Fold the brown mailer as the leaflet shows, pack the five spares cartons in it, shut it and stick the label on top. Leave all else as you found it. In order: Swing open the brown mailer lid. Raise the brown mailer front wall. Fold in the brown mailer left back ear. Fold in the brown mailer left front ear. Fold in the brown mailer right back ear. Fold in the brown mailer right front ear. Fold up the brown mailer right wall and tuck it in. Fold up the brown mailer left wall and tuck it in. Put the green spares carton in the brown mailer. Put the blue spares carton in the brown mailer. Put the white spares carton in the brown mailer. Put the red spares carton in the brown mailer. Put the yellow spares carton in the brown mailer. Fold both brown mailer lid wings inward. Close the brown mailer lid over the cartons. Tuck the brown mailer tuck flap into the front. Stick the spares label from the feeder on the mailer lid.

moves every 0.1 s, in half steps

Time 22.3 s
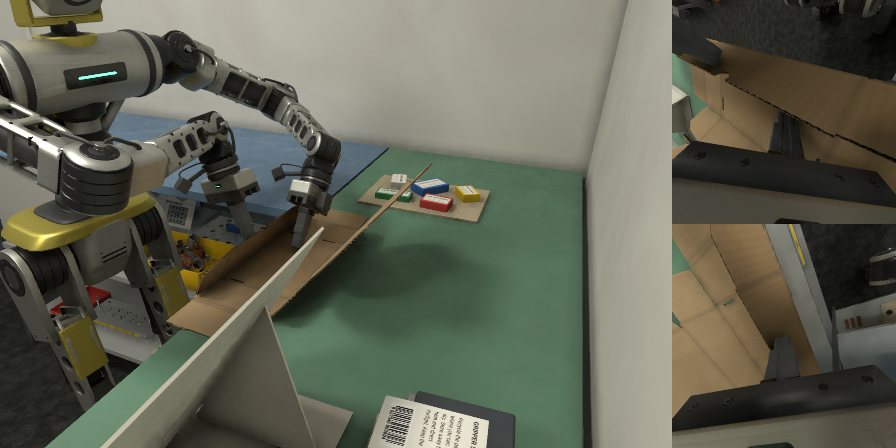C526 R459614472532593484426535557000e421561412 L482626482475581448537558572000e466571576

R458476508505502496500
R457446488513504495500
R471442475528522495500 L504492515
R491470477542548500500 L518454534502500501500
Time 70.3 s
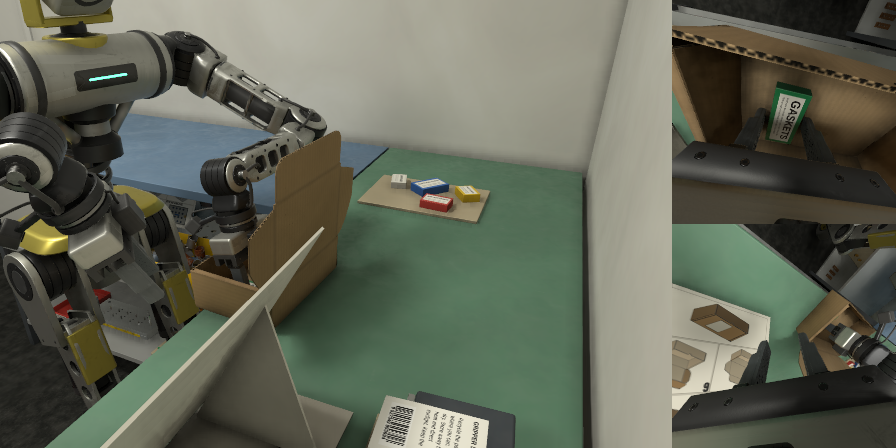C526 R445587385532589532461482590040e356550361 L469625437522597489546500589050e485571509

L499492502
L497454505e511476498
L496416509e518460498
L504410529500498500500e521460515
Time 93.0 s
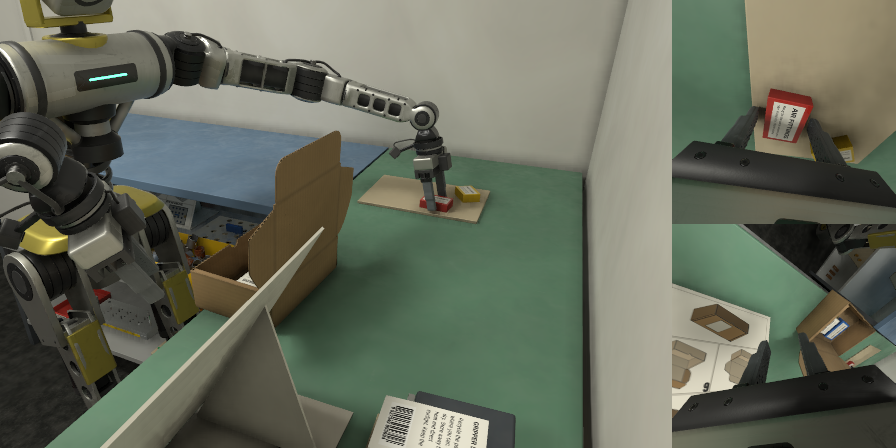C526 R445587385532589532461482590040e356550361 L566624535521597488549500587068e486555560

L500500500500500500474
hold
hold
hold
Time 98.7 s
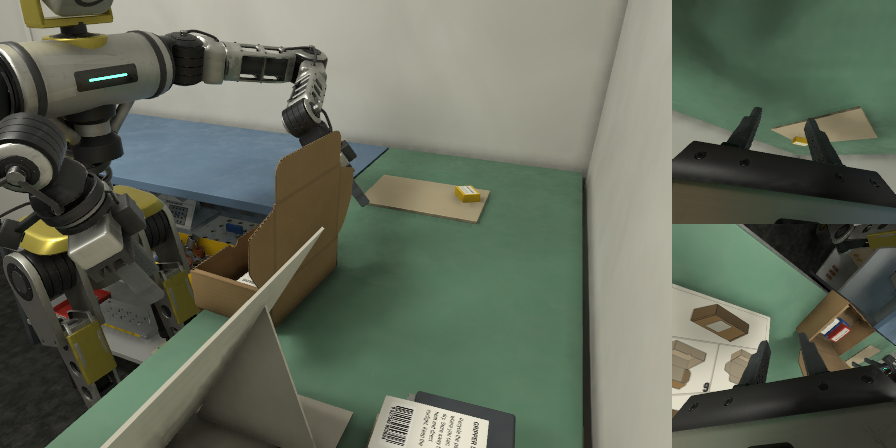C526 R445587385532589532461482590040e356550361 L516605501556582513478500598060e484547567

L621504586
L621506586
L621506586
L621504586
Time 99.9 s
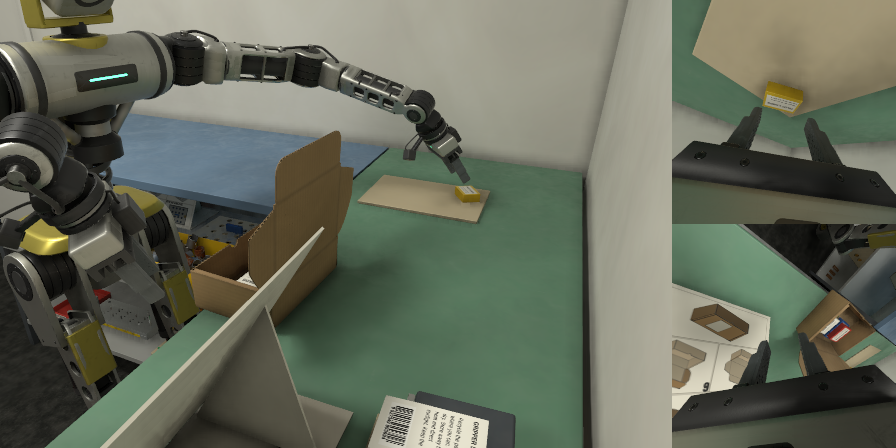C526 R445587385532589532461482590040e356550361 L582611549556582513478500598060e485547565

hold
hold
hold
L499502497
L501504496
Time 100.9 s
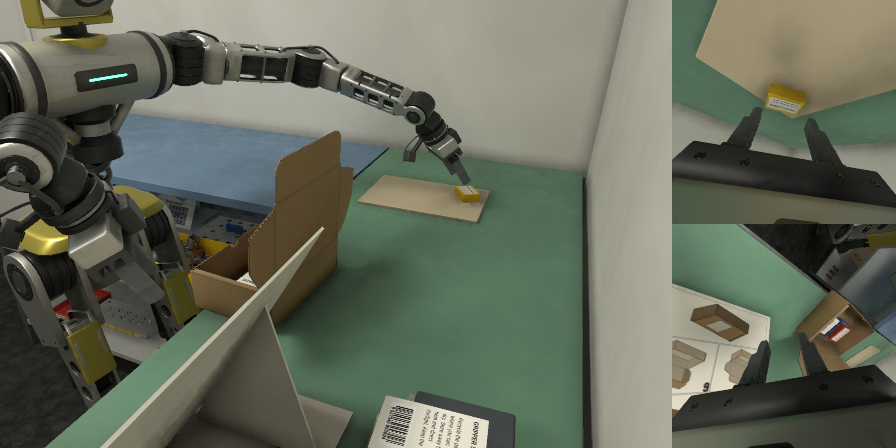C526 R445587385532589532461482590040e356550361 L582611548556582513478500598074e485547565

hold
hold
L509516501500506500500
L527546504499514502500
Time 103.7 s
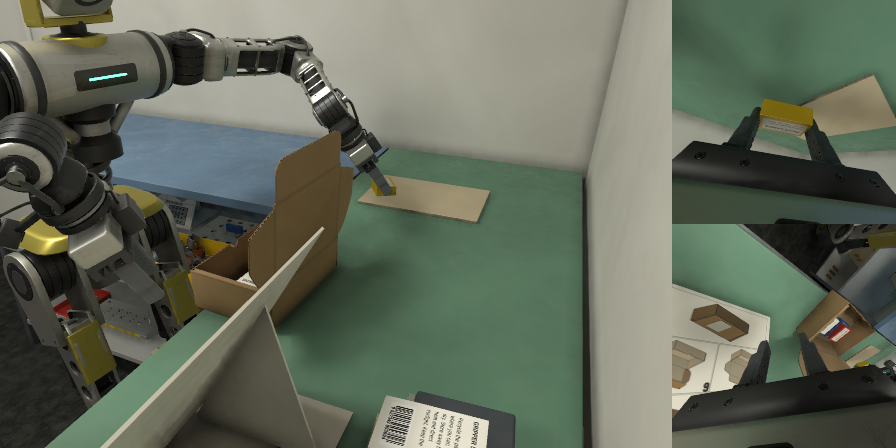C526 R445587385532589532461482590040e356550361 L531606516557582507487500599059e476543578

L376492419
L377492418
L382494414502502501500
L388494408502508501500e554532389
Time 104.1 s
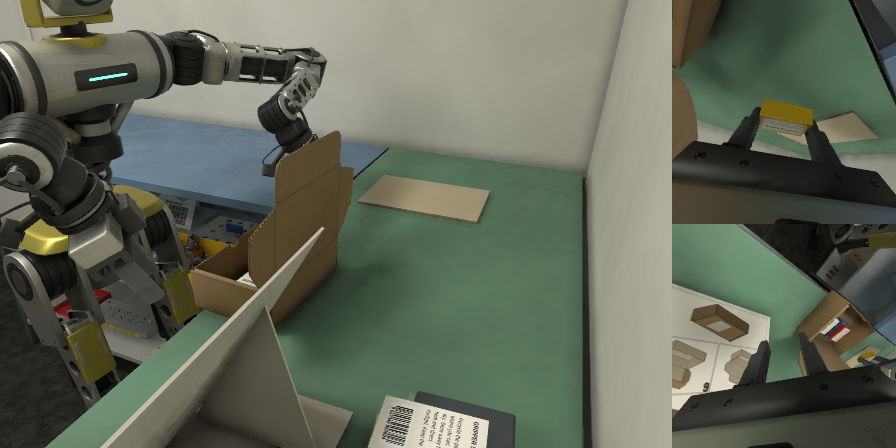C526 R445587386532589532461482590040e356550361 L502604496557582507488500599059e485548565

L405498395500520500500e548530378
L419500386500532500500e536528374
L426502378500538500500e522528369
L428504375500540500500e511524371
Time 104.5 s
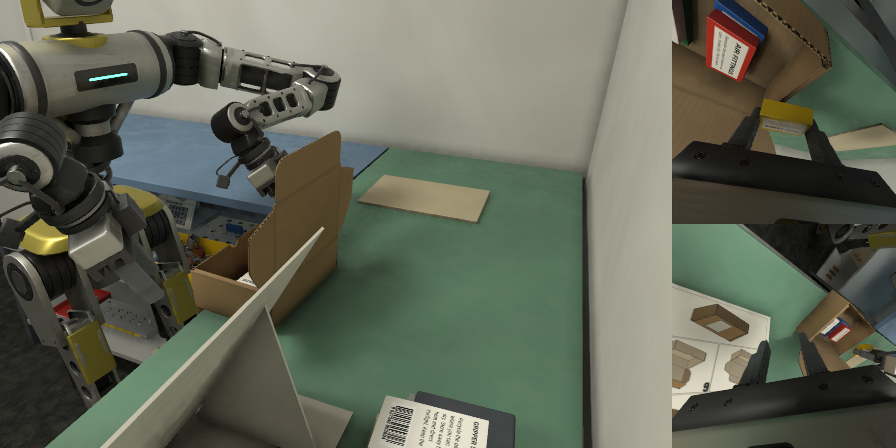C526 R445587385532589531461482591040e356550361 L487603475558582496507500600059e493554538

L429504373500540500500e500518374
L429502373499540502500e490510381
L431502375499540502500e483506391
L434502381499540502500e476502401
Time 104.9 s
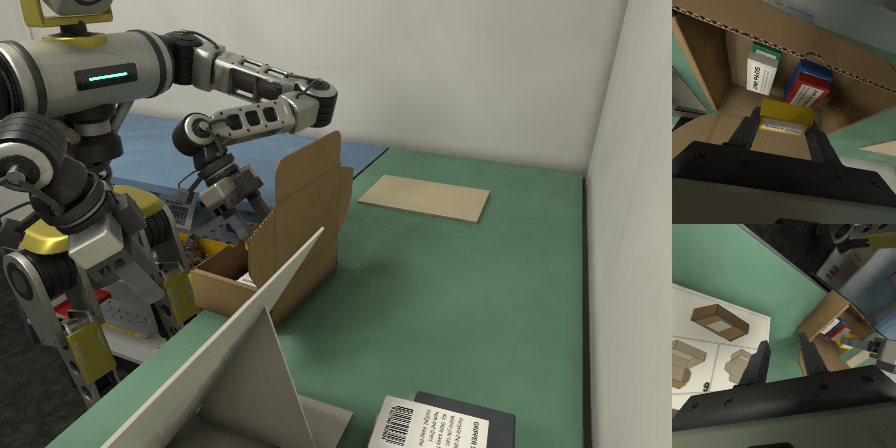C526 R445587385532589531461482591040e356550361 L470604445553582478539500592059e491557512

L455502421500526500500
L482500470
L499500497
hold
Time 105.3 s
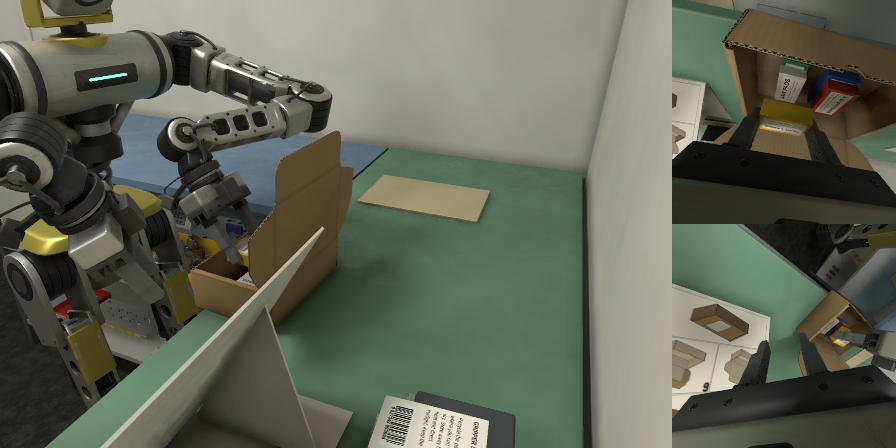C526 R445587386532589532461482590040e356550361 L466604438551582474546500589059e489557503

L503504499
L511528495
L518556491
L515558493
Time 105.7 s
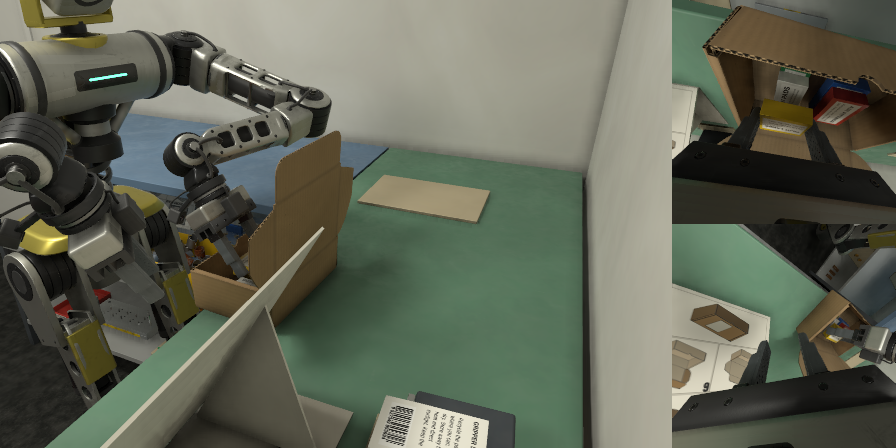C526 R445587385532589532461482590040e356550361 L469612437551582474546499589059e488560504

L507544497
L500522500
L500508500
hold
hold
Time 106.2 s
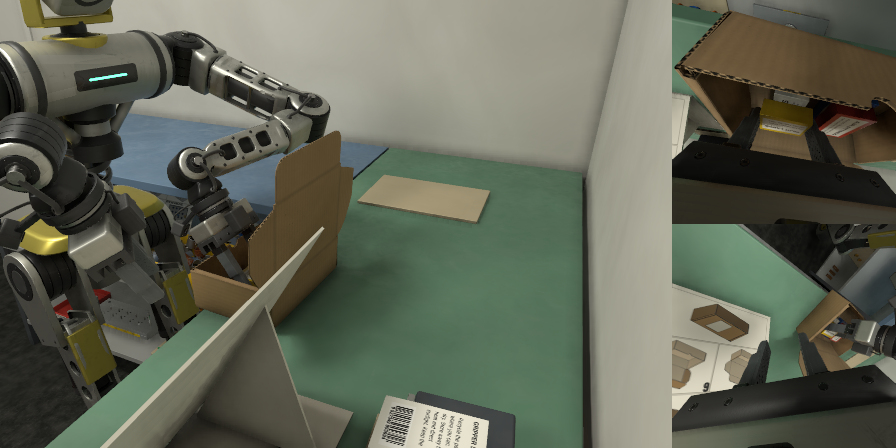C526 R445587385532589532461482590040e356550361 L469616436551582474546500589059e487563505

hold
hold
L499498502
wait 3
L500500500500500500514
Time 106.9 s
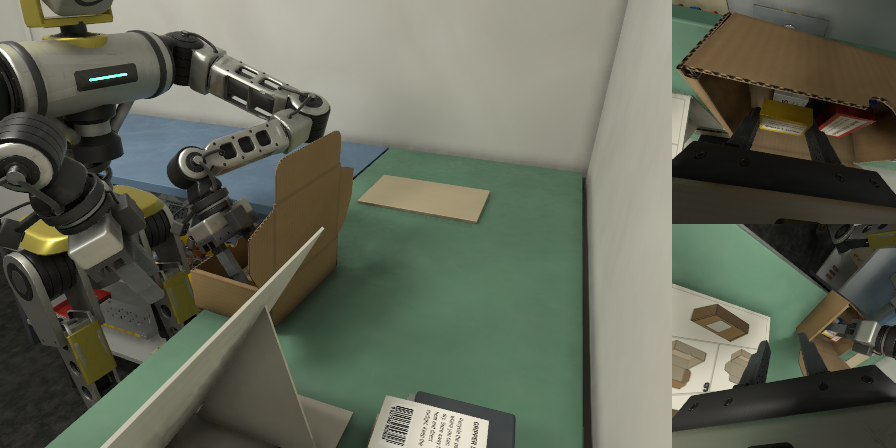C526 R445587385532589532461482590040e356550361 L469616437551582474546500589059e488563505

L500500500500500500511
hold
hold
L497480505e506484499
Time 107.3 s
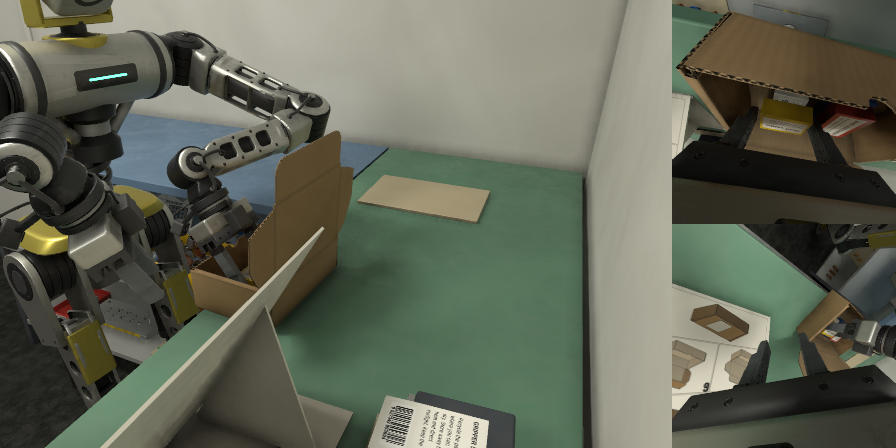C526 R445587385532589532461482590040e356550361 L469616437551582474546500589070e488563505

L491440513e510470500
L488410528e516460509
L488406550e524444521
L492428553e523438523
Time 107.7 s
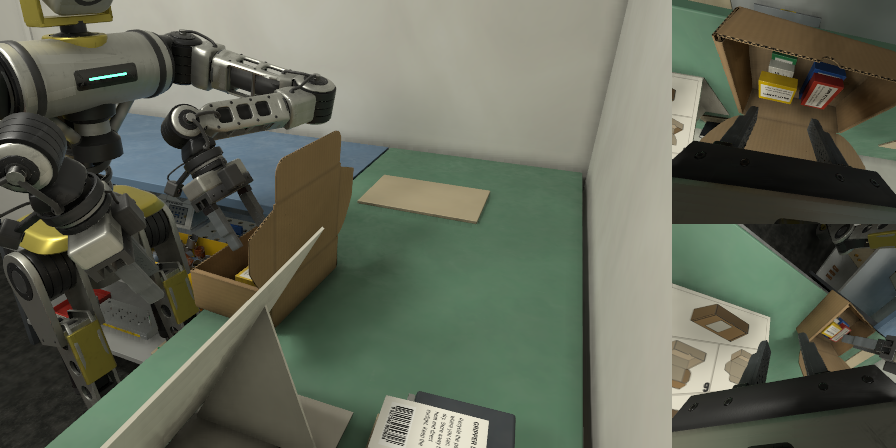C526 R445587385532589532461482590040e356550361 L466598444551582473547500588070e491554507

L498464530e513462514
Le503488502
L500500500
L500500500
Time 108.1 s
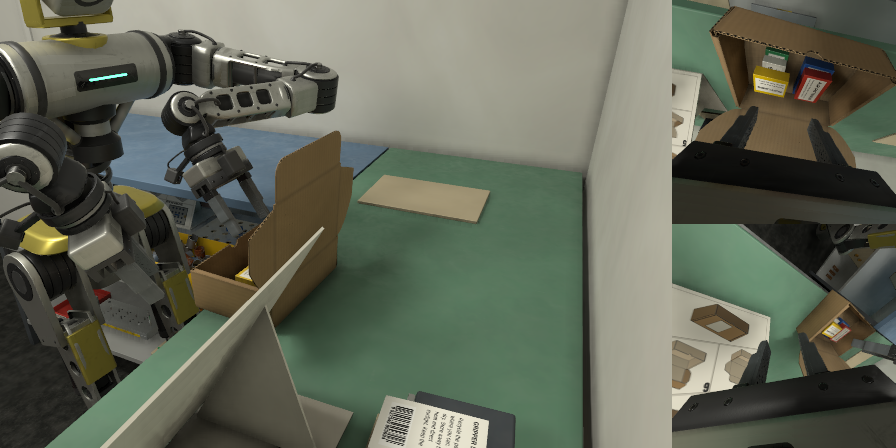C526 R445587385532589532461482590040e356550361 L466596447551582474546500589070e492549509

B496500503
B485500514
B471499526
B464499532
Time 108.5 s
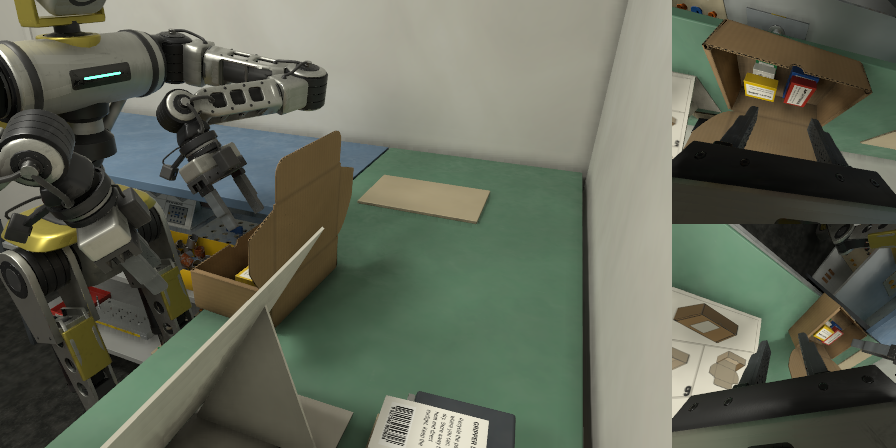C526 R443587393531589533457482588040e356550363 L461596455552582476541500591070e486549516

R498498503 B469499527
B484500515
hold
hold
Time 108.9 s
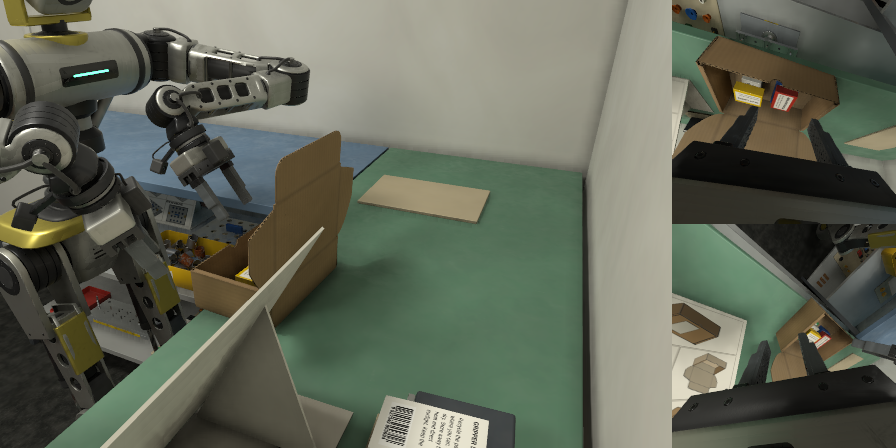C526 R442587399529589534453482587040e355550367 L457596462553582478538500593070e477549526

hold
R497498501
hold
hold
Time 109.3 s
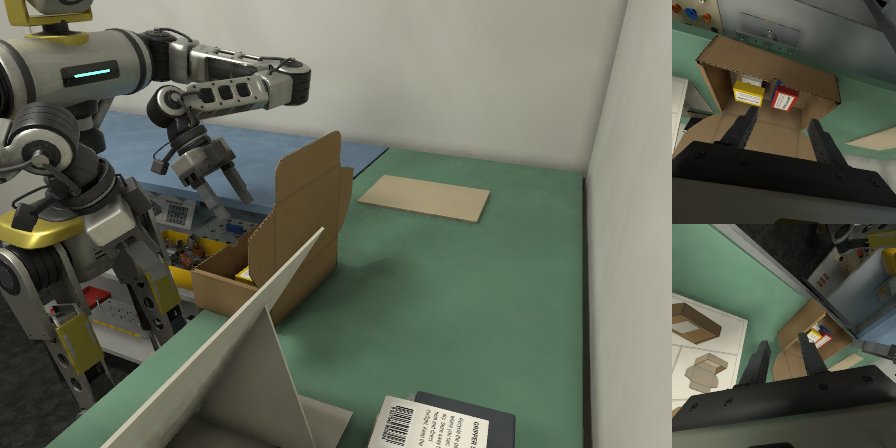C526 R442587399530589534453482587040e356550366 L457596461553582478538500593070e478549526

hold
R528476534505478489500 L533480513497532501470
R555452565510456478500 L564462527494566501500
R565444571511448474500 L576454538493576503500
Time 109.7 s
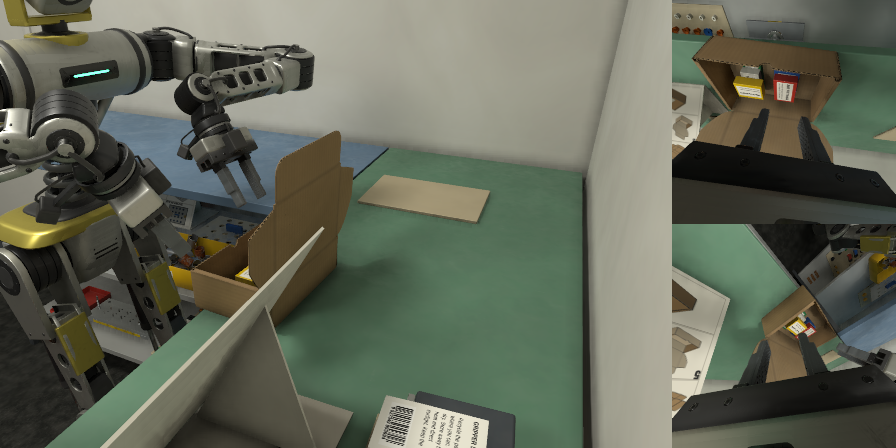C526 R449580407530584545435484574040e362551367 L466591465544582462564502577040e479545542

R559452555511452474500 L567456537493574503500e466448676
R550464527509464480500 L557456530493568503500
R541476504506478487500 L552460526493560500500
R538482490505488493500 L551464525493558500500
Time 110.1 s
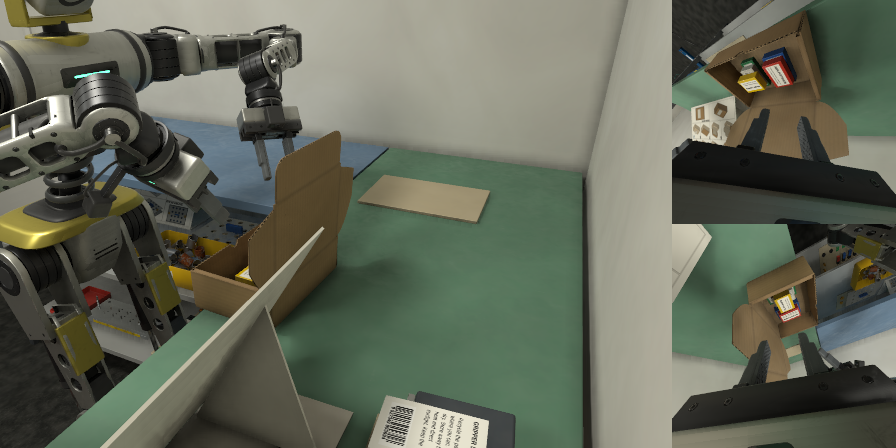C526 R459573412529577556418489556040e375553370 L478582472520580443592506539040e471537574

R536488479503490495500 L549466524494556501500
R537492467502492494500 L550468522494556501500
R539494461501492496500 L550470522494556501500
R545492453501490496500 L556474517494554501500
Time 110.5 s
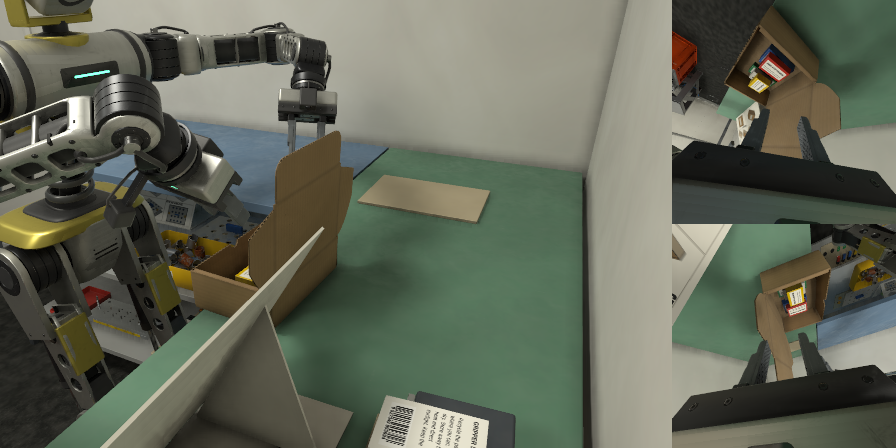C526 R467571405527576560414491550040e382552373 L490575477494577437600508500040e467537580

R548490451502488494500e551478521 L565478508496550499500
R534494465e536482515 L570482497496546499500
R512498486501498498500e511492505 L571486493497542501500
L572490491497538501500
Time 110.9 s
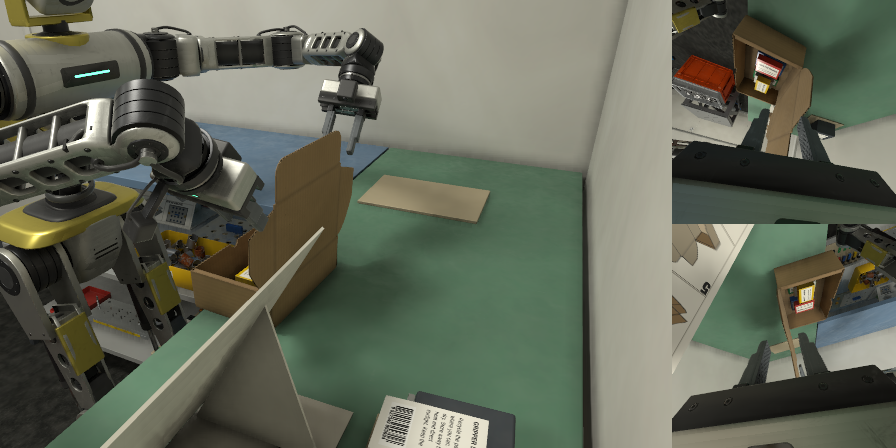C526 R473570399526574562411493546040e390549376 L504571477473575440594508467040e474538568

L570490490496536499500
L548494494497524501500
L519498496498510499500
L504500501
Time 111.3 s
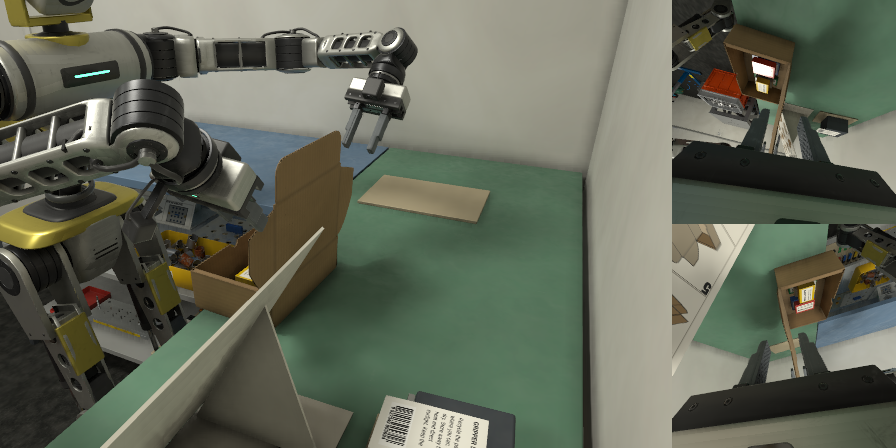C526 R473570399526574562411493546040e390549376 L512570476464574443588507454040e478538554

hold
hold
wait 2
L500502500
hold
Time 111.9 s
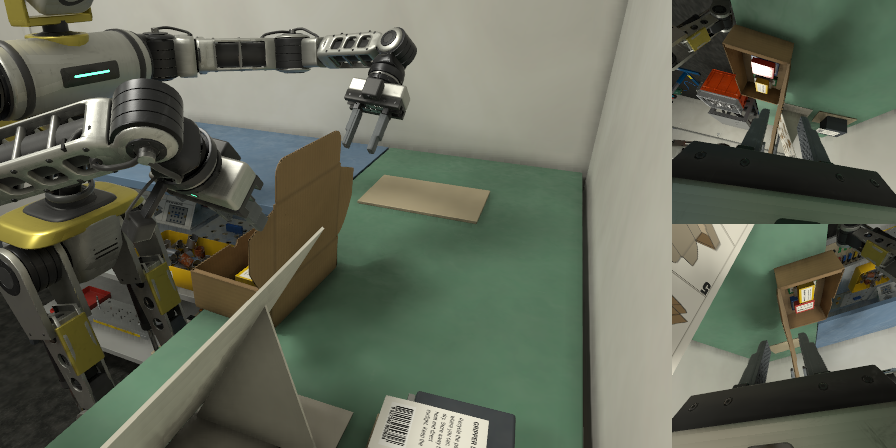C526 R473570399526574562411493546040e390549376 L513570476465574443589507454040e478538554

hold
hold
R505522521499500497500 L487522484499500497500
R512544540498500496500 L474544470498500496500
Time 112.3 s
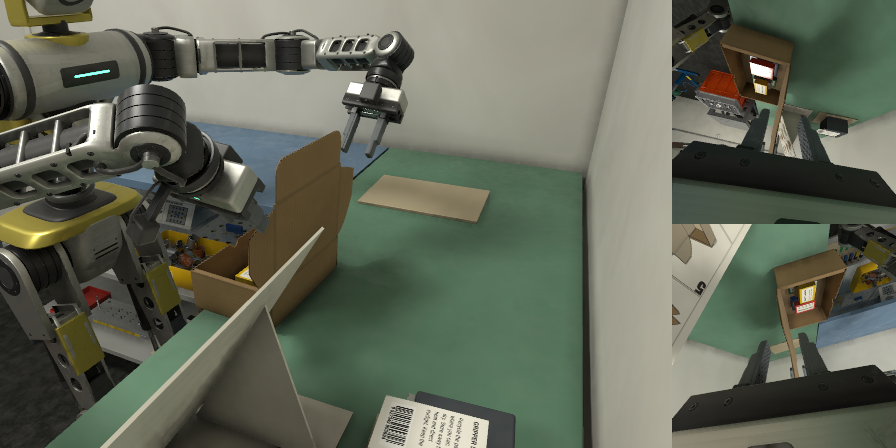C526 R473573402527574561411494546040e390550376 L511574473465574443589505454040e478539555

R514548543498500496500 L474548467
R514540536 L480540472
R514538532 L480536472
R514536529 L482536473
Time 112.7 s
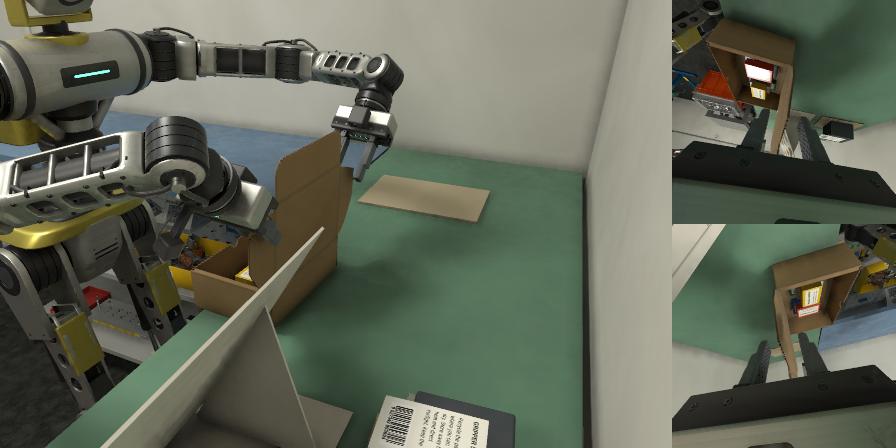C526 R476582410528574561411496546040e390556377 L506582467466574442589505454040e478543554

R509524518 L491522482
hold
L500500500
hold
